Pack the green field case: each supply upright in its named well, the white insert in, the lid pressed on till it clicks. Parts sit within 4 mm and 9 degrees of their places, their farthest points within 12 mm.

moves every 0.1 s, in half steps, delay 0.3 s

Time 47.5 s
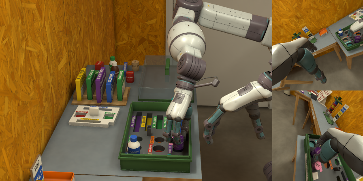C526 R536707577502600500442501419029t522534653i530582654m505584654e555630712 L566660504501600500600499504119t521514652i530370654m506370654e685656461

R500512500500500502500
R500514500
R502514500
R500516500
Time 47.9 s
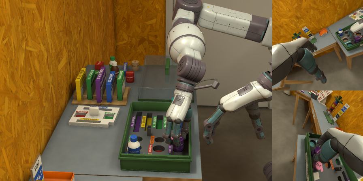C526 R536709577501600500442501419029t522534653i530582654m505584654e555631712 L565660504501600500600499504119t521514652i530370654m506370654e685656461

R500518500t500506499i500497499
R500516500t500502500i500499500m500499500e498504494
R500512500t500499500i500501500m500501500e500496496
R500506500e498500498
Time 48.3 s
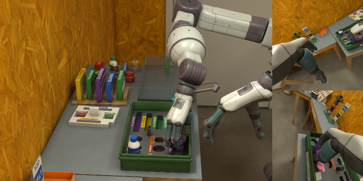C526 R536712577501600500442501419029t522534653i530582654m505584654e554633712 L566660504501600500600499504119t521514652i530370654m506370654e685656461

Rt500499500i500501500m500501500
Ri500501500m500501500
Rt500498500i500503500m500503500
Ri500502500
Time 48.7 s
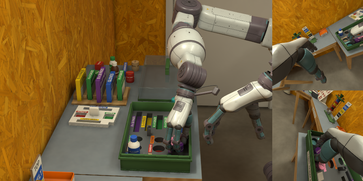C526 R536714577501600500442501419031t522532653i530584654m505585654e554634712 L566660504501600500600499504119t521514652i530370654m506370654e685656461

Rt500498500m500501500
hold
R500490502t500499500
R500476504
R499456510500502498500
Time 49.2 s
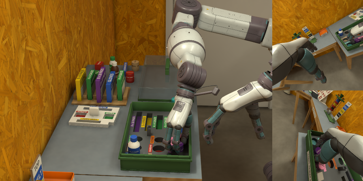C526 R536715577501600500442501419036t522530653i530586654m505587654e554634712 L566660504501600500600499504119t521514652i530370654m506370654e685656461

R501442522500504498500t500498500i500502500m500501500e514466525
R503436548496508496500t500494500i500506500m500505500e524464554
R503440576494510494500t500493500i500507500m500507500e533476582
R503458596495514492500e537494599
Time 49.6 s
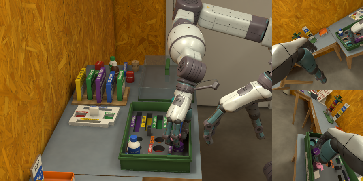C526 R536710578501600500442501419036t521530653i530586654m505587654e555631713 L565660504501600500600499504119t521514652i530370654m506370654e685656461

R503476604493516491500e545500607
R505492607493516491500e549510606
R505498607493516491500e555518608
R505502607493516491500e559524604
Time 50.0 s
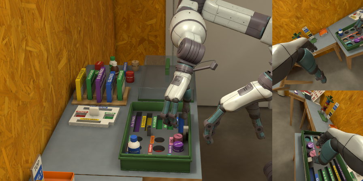C526 R537697595505600496434500425050t521523653i530593654m505594654e561626729 L566660504501600501600499504119t521514652i530370654m506370654e685656461

R505504609493516491500e565526601
R505504609493516491500e572526597
R505506609493516491500e578526593
R505504607493516491500e584528592
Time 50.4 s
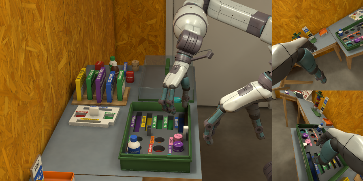C526 R538696618510599488426500433050t521523653i530593654m505594654e573630753 L566660503500600501600499504119t521514652i530370654m506370654e685656461

R505502607492516493500e587532582
R505506607490516493500e595532581
R505508605490516493500
R503512596492516493500
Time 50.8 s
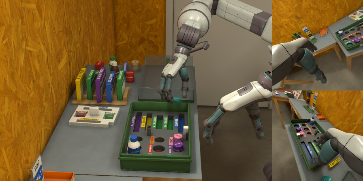C526 R539697641513597481418500443050t521523653i530593654m505594654e590636774 L566660504501600501600499504119t521514652i530370654m506370654e685656461

R504518584494514496500
R504522564494510498500
R501524544496506498500
R501524522
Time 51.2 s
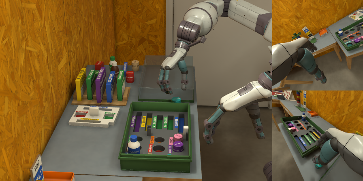C526 R540699662515595472412500453050t521523653i530593654m505594654e610644790 L566660504501600501600499504119t521514652i530370654m506370654e685656461

R499520508
R500514502
hold
R500502500
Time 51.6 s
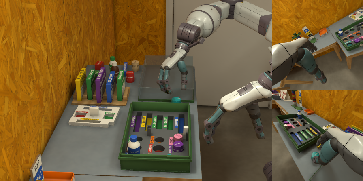C526 R540704670514594469410500456050t521523653i530593654m505594654e620649795 L566660504501600500600499504119t521514652i530370654m506370654e685656461

hold
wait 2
R500514500e498496500
R498530500500502498500
R498540500
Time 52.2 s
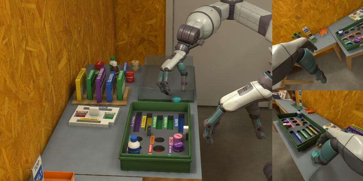C526 R540706671515594470410500456050t521523653i530593654m505594654e620650795 L566660504501600500600499504119t521514652i530370654m506370654e685656461

R500540500t500503500i499499500m501498500
R500534500t500506500i499496500m501495500
R502522500t500506500
R500512500t500505500i500496500m500495500
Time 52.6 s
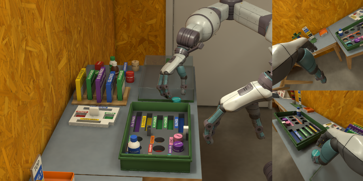C526 R540711670515594469410501457050t521523653i530593654m505594654e619650795 L566660504501600500600499504119t521514652i530370654m506370654e685656461

Rt500504500i500496500m500495500
R500500500t500503500i500496500m500495500
Rt500498500i500501500m500495500
Rm500495500
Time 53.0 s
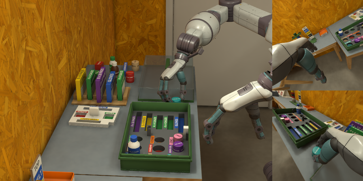C526 R540716671515594469410501457040t521528653i529589654m506589654e619652795 L566660504501600500600499504119t521514652i530370654m506370654e685656461

Rm500495500
Rt500505500i500497500m500501500
Rt500509499i500496500m500502500
Rt500507499
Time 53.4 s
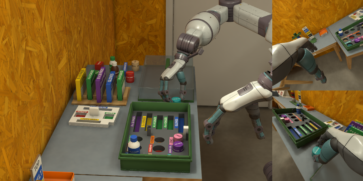C526 R540716671515594470410501457038t521527653i530589654m506583655e619652795 L566660504501600500600499504119t521514652i530370654m506370654e685656461

Rt500505499i500497500m500498499
R500496500t500505499i500495499m500497499
R500490500t500506499m500496499
R500478500m500497499
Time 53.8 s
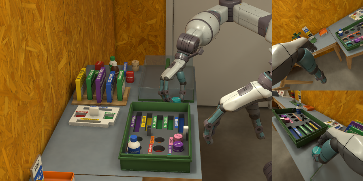C526 R540716671515594470410501457036t521530653i530588655m506584655e619652795 L566660504501600500600499504119t521514652i530370654m506370654e685656461

R500468500
R500470500
R500478500
Re502492502
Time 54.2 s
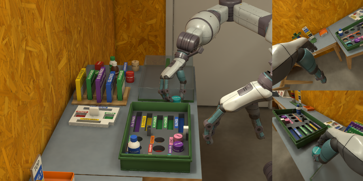C526 R540714671515594469410501457035t521530653i530587655m506583654e619651795 L565660504501600500600499504119t521514652i530370654m506370654e685656461

hold
hold
R500500500
R500498500
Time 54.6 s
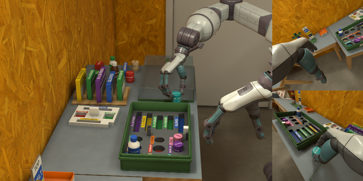C526 R540709671515594470410501457035t521530653i530587655m506583654e620650795 L566660504501600500600499504119t521514652i530370654m506370654e685656461

R500490498
R500478496
R499460486
R498446470500498500500
R496440442500496500500e452464473
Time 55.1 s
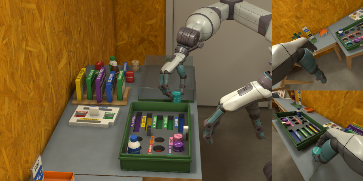C526 R540708671515594470410501457035t521530653i530587655m506583654e620649795 L566660504501600500600499504119t521514652i530370654m506370654e685656461

R494442417500496500500e431452457
R491454401500496500500
R491466395500496500500
R491476391498496500500e413462430
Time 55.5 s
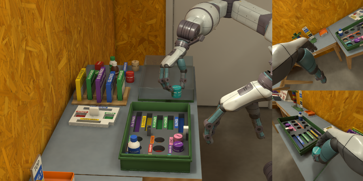C526 R540698664515594469410500456035t521530653i530587655m506583654e614645792 L566660504501600500600499504119t521514652i530370654m506370654e685656461

R493482391498496500500
R493486389500496500500
R491490389500496502500t501508498i500495499e420476412
R491492389498494502500t501507498i500496499e428474411
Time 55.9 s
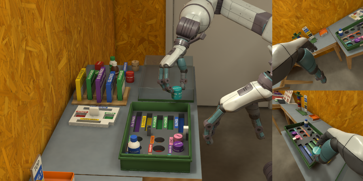C526 R538690642517594470412501453035t521530653i530587655m506583654e596636779 L565660504501600500600499504119t521514652i530370654m506370654e685656461

R491494391t501508498i500495499e434476409
R491498391498496500500t501509499i500494499m500497499e436484405
R491502389498496500500e439490400
R491506389498496502500e445494400
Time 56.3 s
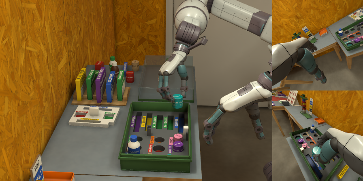C526 R537687618518594471414501450035t521530653i530587654m506583654e578630760 L565660503501600500600499504119t521514652i530370654m506370654e685656461

R491508389498494502500e450498402
R493518391e453508397
R491526395500496500500e459510401
R492540409e466518413
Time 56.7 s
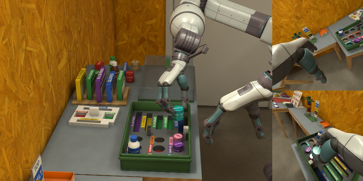C526 R535688594519594471415501447034t522530653i530587655m506583654e565627739 L565660504501600500600499504119t521514652i530370654m506370654e685656461

R493548427498498502500e473530432
R497554452498498502500e479534450
R498550472e486532467
R499542488e491526483
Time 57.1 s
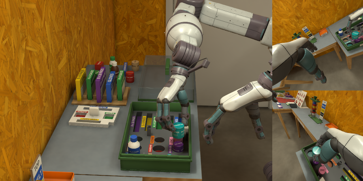C526 R534693571521594472417502444034t522530653i530587655m506583654e556629717 L566660503501600500600499504119t521514652i530370654m506370654e685656461

R498534496t500506498i500496499m500498499e494518496 Le502500500
R500522500
R500510500t500506499
R500508500m500498500
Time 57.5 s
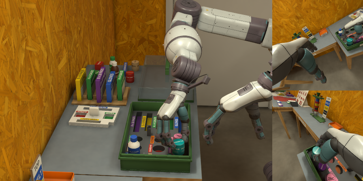C526 R533703563521594472418501443034t522530653i530587655m506583654e553635709 L566660504501600500600499504119t521514652i530370654m506370654e685657461

R500504500
hold
hold
hold
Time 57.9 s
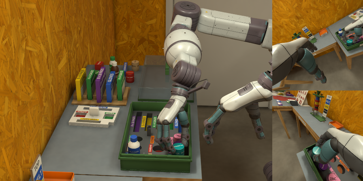C526 R533707563520594471418500443035t521530653i530587654m506583654e553637709 L566660504501600500600499504119t521514652i530370654m506370654e685656461

R500504500
R500510500498498500500
R500512500
R498512502500500500500
R500514502
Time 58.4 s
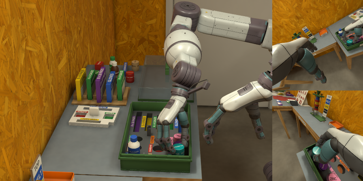C526 R533707563520594471418500443035t521530653i530587654m506583655e552637709 L566660504501600500600499504119t521514652i530370654m506370654e685656461

R500516500
R500516500
R500516500t500505499i500497499
R500514500t500502500i500499500m500499500
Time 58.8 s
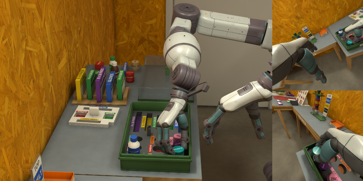C526 R533710564520593471418500443035t521530653i530587654m506583655e552640709 L566660504501600500600499504119t521514652i530370654m506370654e685656461

R500512500t500499500i500501500m500501500e500498500
Re500496498
Rt500499500i500501500m500502500
Rt500499500i500501500
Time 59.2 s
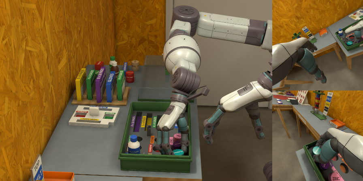C526 R533713563521593471418500443035t521530653i530587654m506583655e552642709 L565660504501600500600499504119t521514652i530370654m506370654e685656461

Rt500497500i500503500m500504500
Rt500496500i500504500m500505500
Ri500502500m500506501
hold
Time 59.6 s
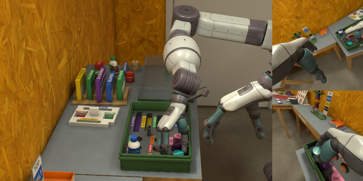C526 R533714564520593471418500443038t521528653i530589654m506584654e552642709 L566660504501600500600499504119t521514652i530370654m506370654e685656461

Rt501497500
hold
hold
Rt501497500
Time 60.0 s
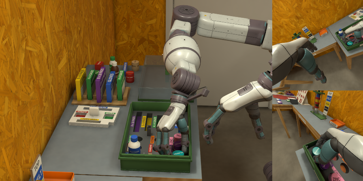C526 R533714564520593471418500443044t521526653i530591654m506589655e552641709 L566660504501600500600499504119t521514652i530370654m506370654e685656461

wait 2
R502490500
R500476502
R499456512m500499500
R496442526502500500500t501500500m500501499e512462527
R490436553502498502500t500501500e519456549
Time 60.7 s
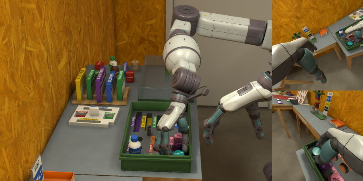C526 R533713564521593471418500443047t521524653i530591654m506590655e552641709 L565660504501600500600499504119t521514652i530370654m506370654e685656461

R485440577504498502500e527460572 Le500502500
R484456595504498502500t499501500e532474584
R483474603504498502500e536488591
R481486607504496502500e540494593
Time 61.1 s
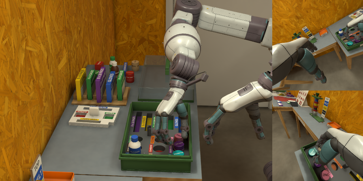C526 R532701572520594472418500442047t522523653i530591654m506591654e555634715 L566660503501600501600499504119t521514652i530370654m506370654e686656461

R483496607506496502500t500501500e540502587
R483500607e544506587
R483502607506498502500e545508579
R483502607506498502500e547510575
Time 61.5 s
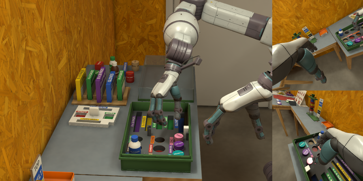C526 R528696594518595475419499441047t521524653i530591654m506591654e562631734 L565660504501600501600499504119t521514652i530370654m506370654e685656461

R483500605506496502500e551508576
R483502607e553510572
R481500607504498502500
R483502607506498502500
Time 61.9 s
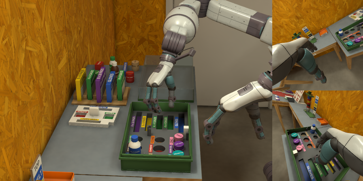C526 R524696617516596478420500440046t521525653i530591654m506591654e572632753 L566660504501600501600499504119t521514652i530370654m506370654e685656461

R483502607506498502500
R483500605506496502500e556514556
R483502605506496502500e555512550
R483500607506498502500e555516548
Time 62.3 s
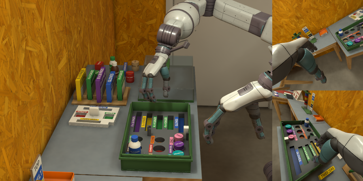C526 R520696641514597482422500438046t521525653i530591654m506591654e584636768 L566660504501600501600499504119t521514652i530370654m506370654e686656461

R481500607504498502500e557514546
R481502607504498504500
R483504607506498502500
R481498607506498502500
